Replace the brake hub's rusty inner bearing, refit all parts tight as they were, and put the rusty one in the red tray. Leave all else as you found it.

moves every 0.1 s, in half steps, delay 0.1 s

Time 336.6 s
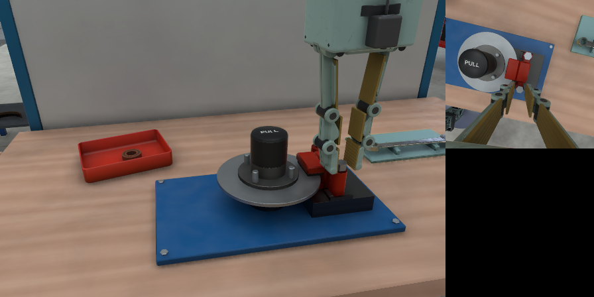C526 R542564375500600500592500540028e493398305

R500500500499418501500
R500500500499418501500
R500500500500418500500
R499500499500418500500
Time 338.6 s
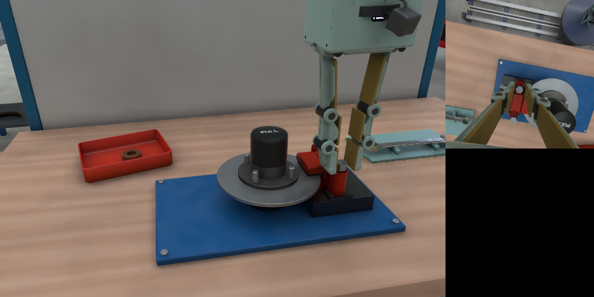C526 R542564374500600500407500464028e493398305

R500500500500418500500
R500500500500418500500
R500500500500418500500
R500500500500418500500
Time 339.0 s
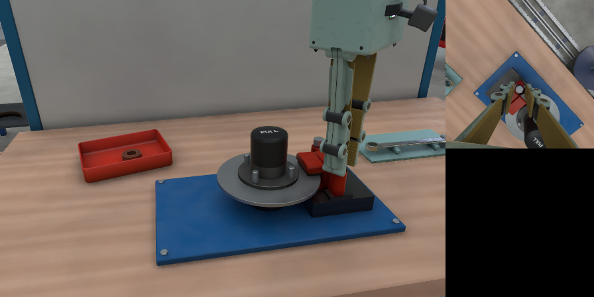C526 R542564374500600500445500416028e493398305

R500500500500418500500
R500500500500418500500
R500500500500426500500
R500500500500456500500
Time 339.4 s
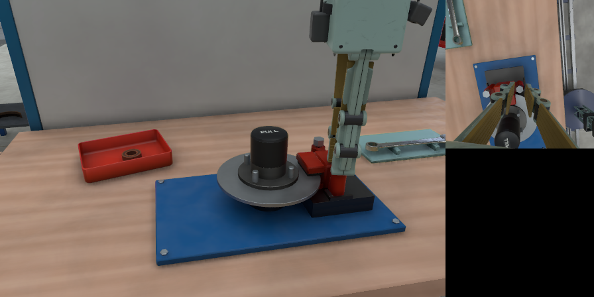C526 R542564375500600500503500400028e493398305

hold
hold
R500500500500502500472
hold
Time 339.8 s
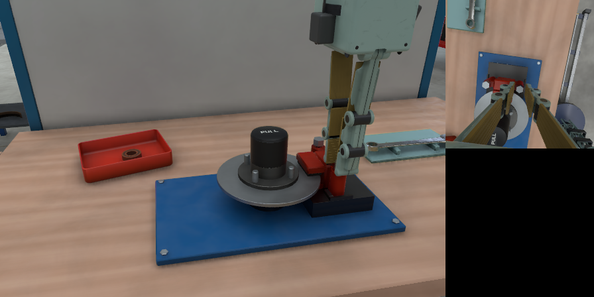C526 R542564375500600500516500401028e493398305

hold
hold
hold
hold
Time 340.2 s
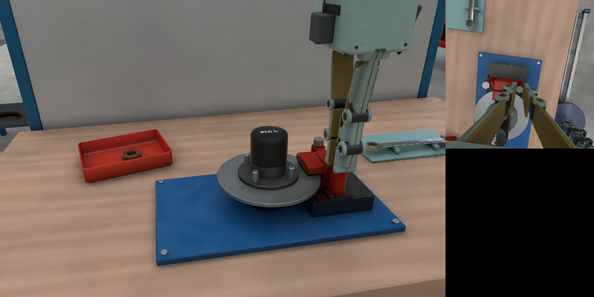C526 R542564375500600500515500401015e493398305

hold
R500500500500522500500
R500500500500554500500
R500500500500576500500
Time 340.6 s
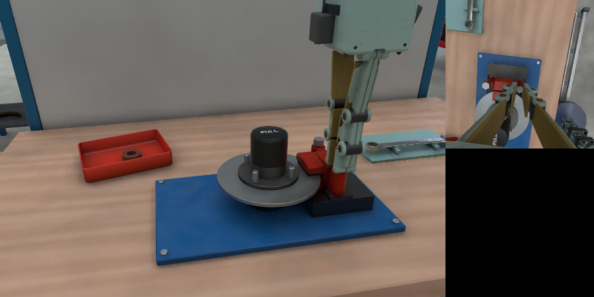C526 R542564375500600500503500400015e493398305

R500500500500582500500
R501500499500582500500
R501500499500582500500
R500500500500582500500
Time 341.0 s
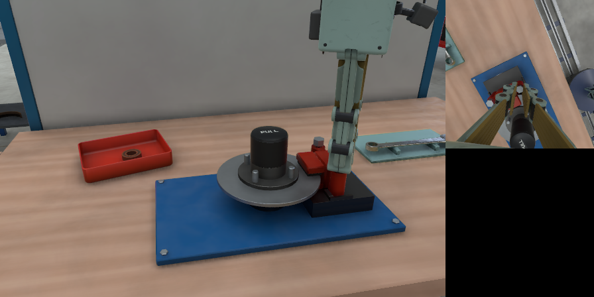C526 R542564375500600500445500416015e493398305

R500500500500582500500
R500500500500582500500
R500500497500582500500
R500500497500582500500
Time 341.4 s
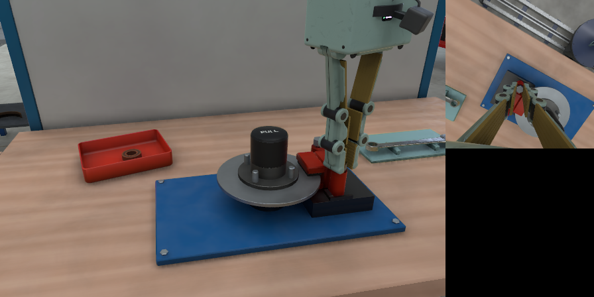C526 R542564375500600500407500464015e493398305

R500500497500582500500
R499500499500582500500
R499500499500582500500
R499500499500582500500
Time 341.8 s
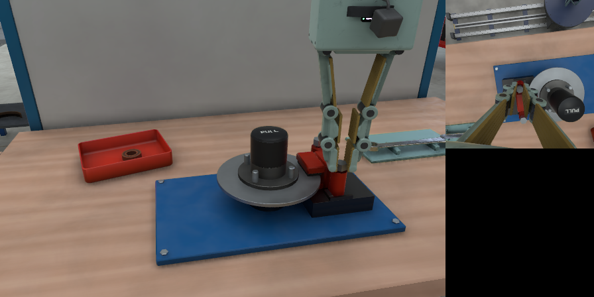C526 R542564375500600500403500524015e493398305

R499500499500582500500
R499500499500582500500
R499500499500582500500
R499500499500582500500
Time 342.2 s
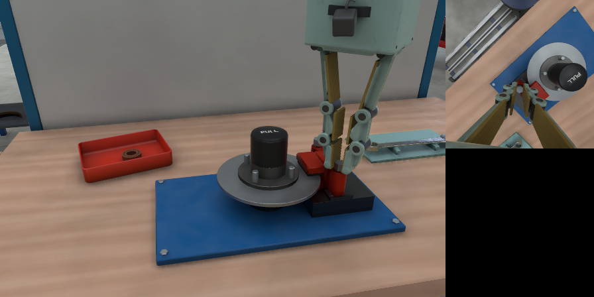C526 R542564375500600500435500576015e493398305

R499500499500582500500
R499500499500582500500
R499500499500582500500
R499500499500582500500
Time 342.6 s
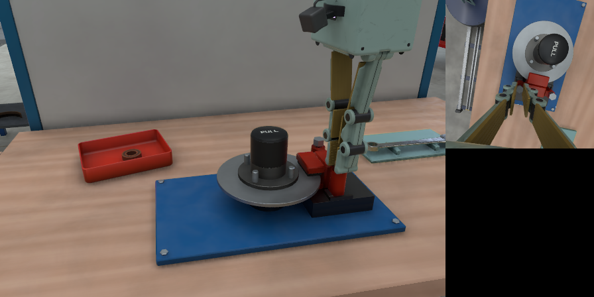C526 R542564375500600500491500600015e493398305

R499500499500582500500
R497500500500582500500
R497500500500582500500
R497500500500582500500
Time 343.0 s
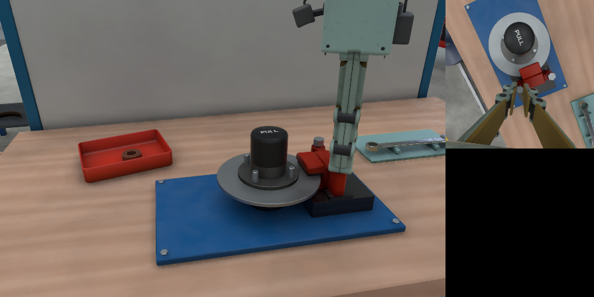C526 R542564374500600500551500586015e493398305

R500500500500582500500
R500500500500582500500
R499500501500582500500
R499500501500582500500
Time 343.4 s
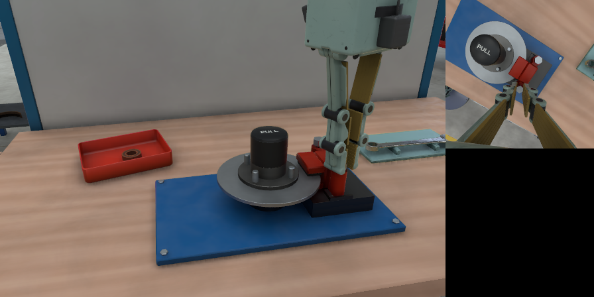C526 R542564374500600500591500541015e493398305

R499500501500582500500
R500500500500582500500
R500500500500580500500
R500500500500554500500
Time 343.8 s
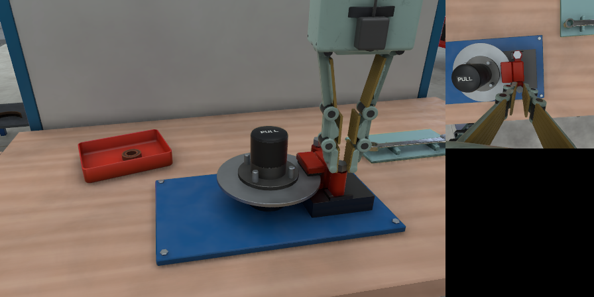C526 R542565374500600500598500480015e493398305

R500500500500522500500
hold
hold
R500500500500500500513
hold
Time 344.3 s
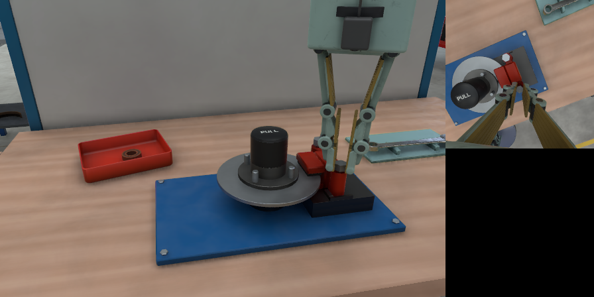C526 R542565374500600500593500464015e493398305

hold
hold
R500500500500486500500
R500500500500456500500
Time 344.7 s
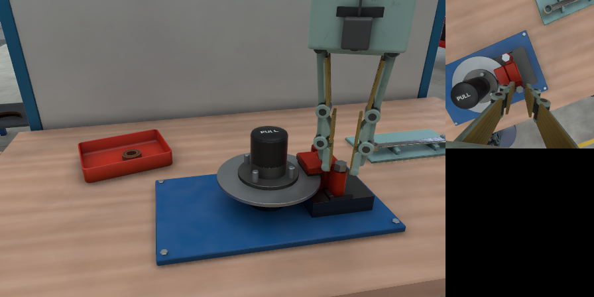C526 R542565374500600500594500465028e493398305

R500500500500430500500
R500500500500418500500
R500500500500416500500
R500500500500418500500
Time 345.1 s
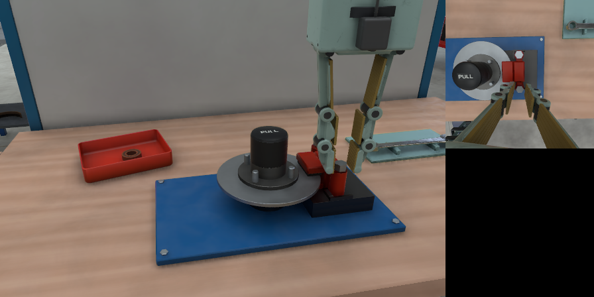C526 R542565374500600500599500516028e493398305

R500500500500418500500
R500500500500418500500
R500500500499418501500
R500500500499418501500
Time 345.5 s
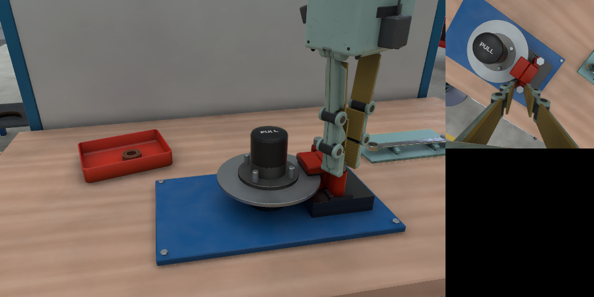C526 R542565374500600500571500570028e493398305

R500500500500418500500
R500500500500418500500
R500500500500418500500
R500500500500418500500
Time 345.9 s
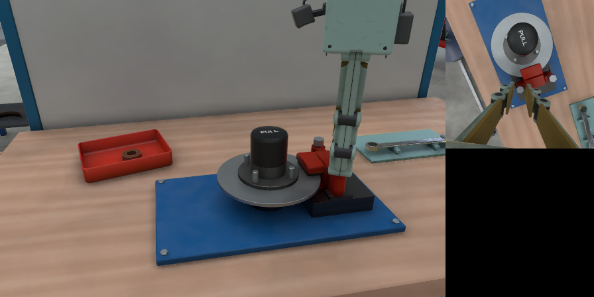C526 R542564375500600500517500599028e493398305

R500500500500418500500
R500500500500418500500
R500500500500418500500
R500498500500418500500
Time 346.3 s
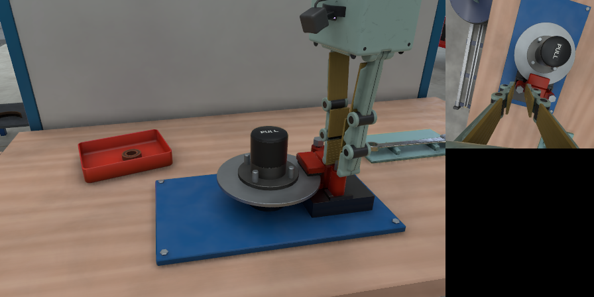C526 R542565374500600500457500590028e493398305

R500500500500418500500
R500502500500418500500
R500500500500418500500
R500498500500418500500
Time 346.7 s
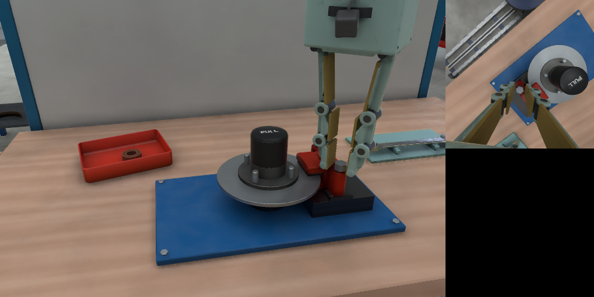C526 R542565374500600500412500548028e493398305

R500500500500418500500
R500500500500418500500
R500500500500418500500
R500500500500418500500
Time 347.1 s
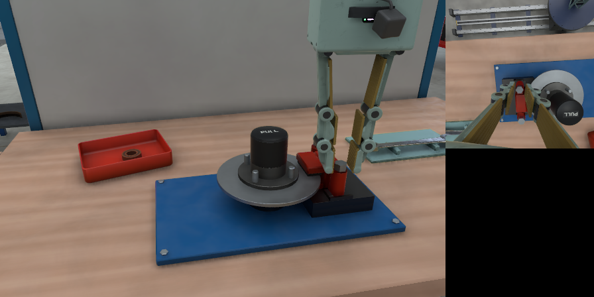C526 R542565374500600500401500488028e493398305

R500500500500418500500
R501500501500418500500
R500500500500418500500
R500500500500418500500
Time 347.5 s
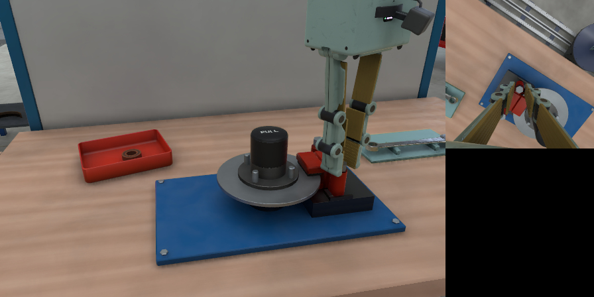C526 R542564375500600500426500433028e493398305

R500500500500418500500
R500500500500418500500
R500500500500418500500
R500500500500418500500
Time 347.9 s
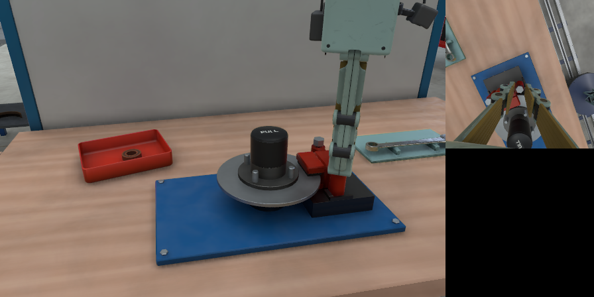C526 R542564375500600500479500402028e493398305

R500500500500436500500
R500500500500470500500
hold
hold
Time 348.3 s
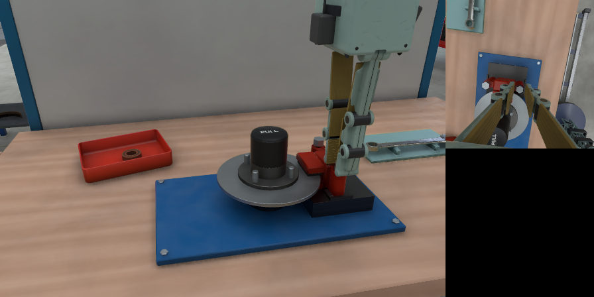C526 R542564375500600500516500401028e493398305

R500500500500500500472
hold
hold
hold
hold
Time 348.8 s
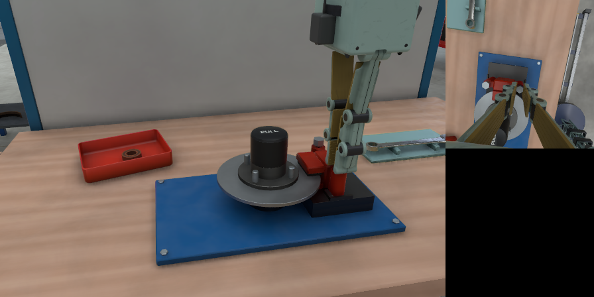C526 R542564375500600500516500401016e493398305

hold
R500500500500506500500
R500500500500536500500
R500500500500566500500
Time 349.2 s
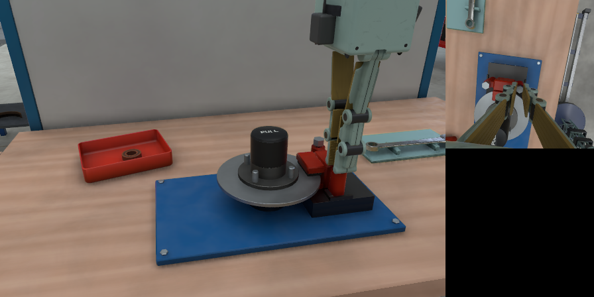C526 R542564375500600500511500401015e493398305

R500500500500580500500
R500500500500582500500
R500500500500582500500
R500500500500582500500
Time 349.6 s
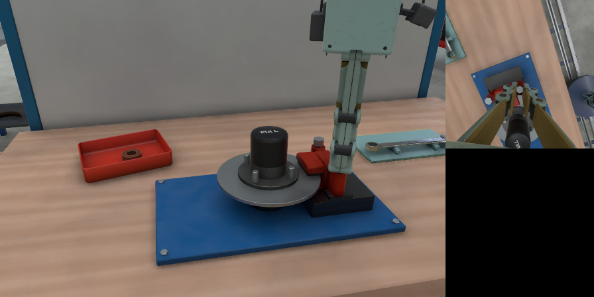C526 R542564375500600500453500412015e493398305

R500500500500582500500
R500500500500582500500
R500500500500582500500
R500500500500582500500
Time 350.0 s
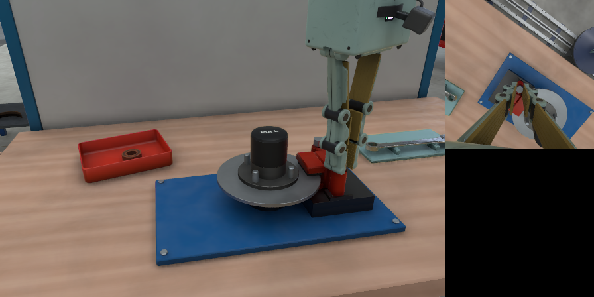C526 R542564375500600500411500455015e493398305

R500500500500582500500
R500500500500582500500
R500500500500582500500
R500500500500582500500
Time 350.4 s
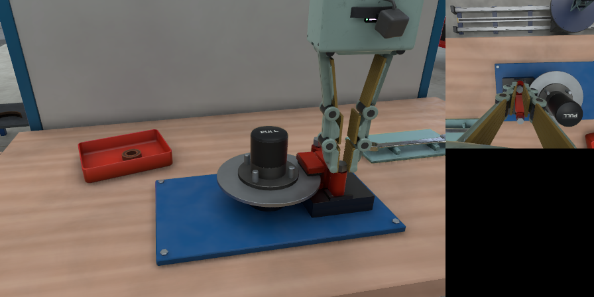C526 R542565375500600500401500515015e493398305

R500500500500582500500
R500500500500582500500
R500500500500582500500
R500500500500582500500
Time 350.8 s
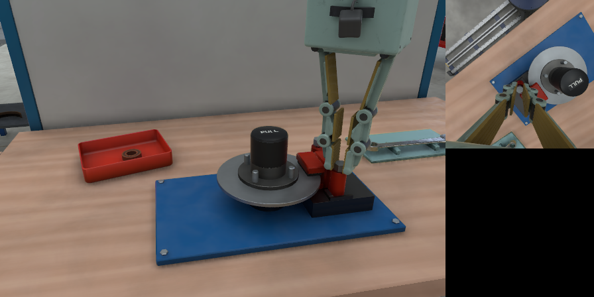C526 R542565375500600500428500570015e493398305

R500500500500582500500
R500500500500582500500
R500500500500582500500
R500500500500582500500
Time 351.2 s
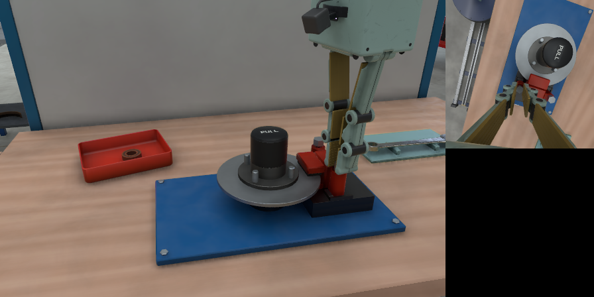C526 R542565375500600500482500598015e493398305

R500500500500582500500
R500500500500582500500
R500500500500582500500
R500500500500582500500
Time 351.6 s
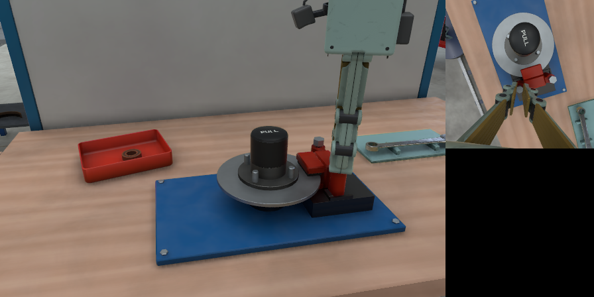C526 R542565375500600500543500590015e493398305

R500500500500582500500
R500500500500582500500
R500500500500582500500
R500500500500582500500
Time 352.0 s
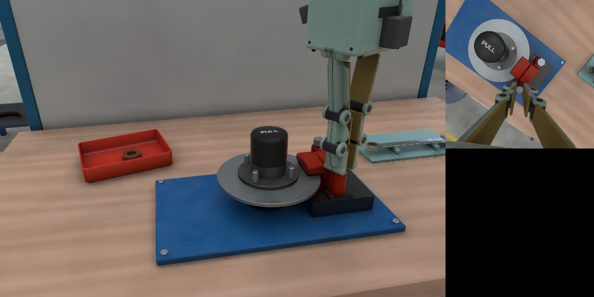C526 R542565375500600500587500549015e493398305

R500500500500582500500
R500500500500582500500
R500500500500582500500
R500500500500572500500
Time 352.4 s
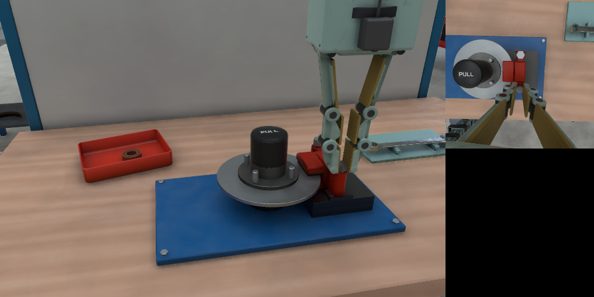C526 R542565375500600500599500489015e493398305

R500500500500542500500
hold
hold
R500500500500500500513
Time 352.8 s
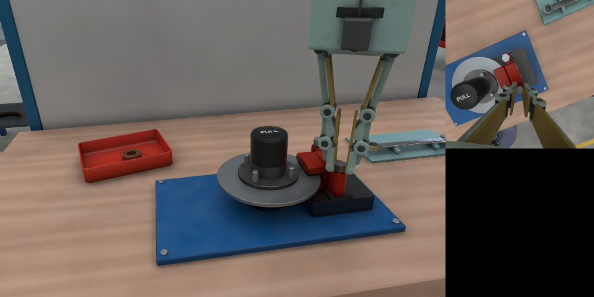C526 R542565375500600500593500464015e493398305

hold
hold
hold
R500500500500498500500
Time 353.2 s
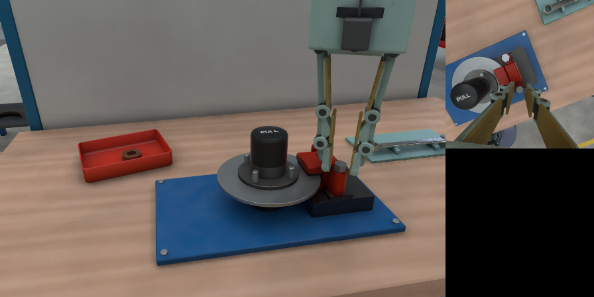C526 R542565375500600500593500463028e493398305

R500500500500474500500
R500500500500442500500
R500500500500424500500
R500500500500420500500
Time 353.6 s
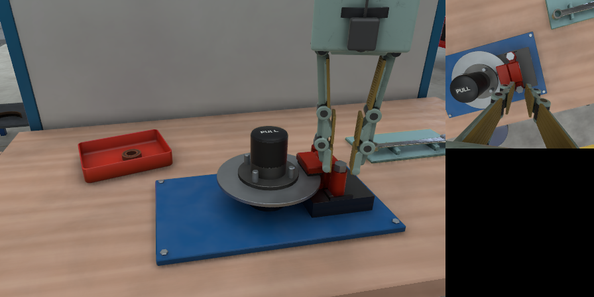C526 R542565375500600500600500491028e493398305

R500500500500420500500
R500500500500420500500
R500500500500418500500
R500500500500418500500
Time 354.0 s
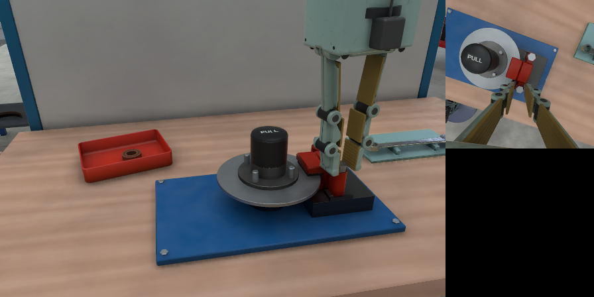C526 R542565375500600500587500549028e493398305

R500500500500420500500
R500500500500420500500
R500500500500420500500
R500500500500420500500
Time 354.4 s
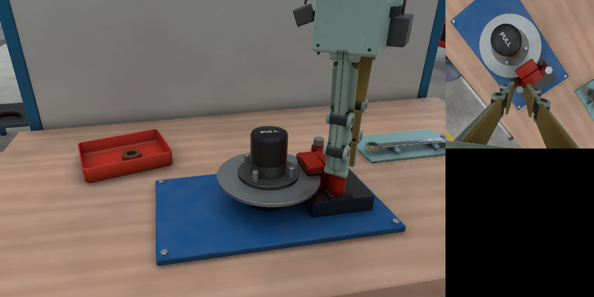C526 R542565375500600500543500590028e493398305

R500500500500420500500
R500500500500418500500
R500500500500418500500
R500500500500420500500
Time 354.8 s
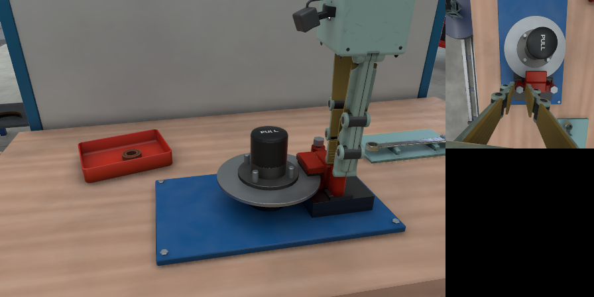C526 R542565375500600500483500599028e493398305

R500500500500420500500
R500500500500420500500
R500500500500420500500
R500500500500420500500
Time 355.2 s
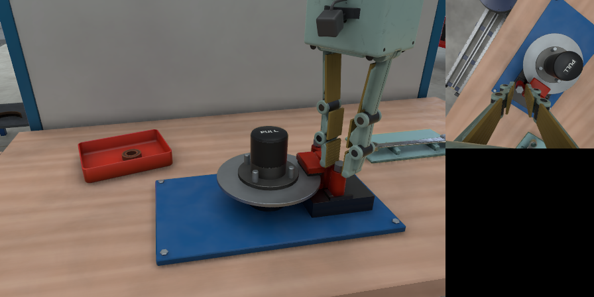C526 R542565375500600500430500571028e493398305

R500500500500420500500
R500500500500420500500
R500500500500418500500
R500500500500418500500
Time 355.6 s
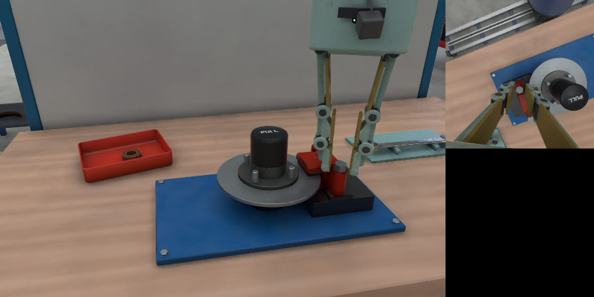C526 R542565375500600500402500519028e493398305

R500500500500420500500
R500500500500420500500
R500500500500420500500
R500500500500430500500
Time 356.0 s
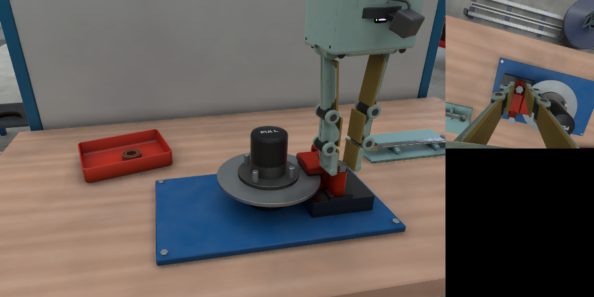C526 R542565375500600500409500459028e493398305

R500500500500460500500
hold
R500500500500498500500
hold
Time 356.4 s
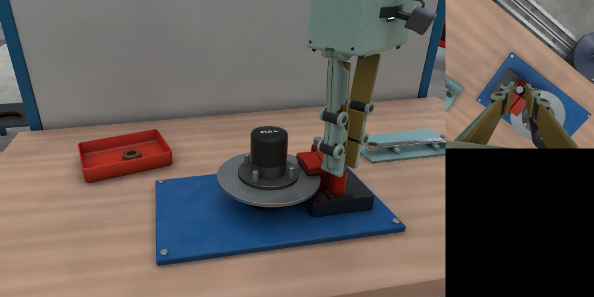C526 R542565375500600500422500437028e493398305

hold
R500500500500502500472
hold
hold
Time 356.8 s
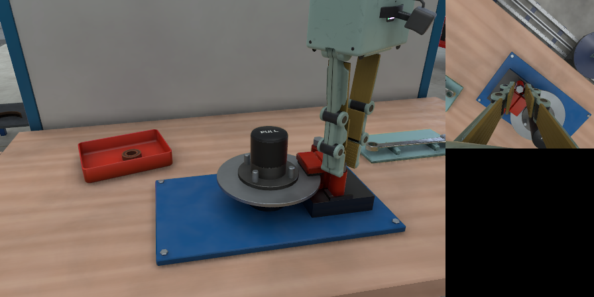C526 R542565375500600500422500437021e493398305

hold
hold
hold
R499500499501510499500
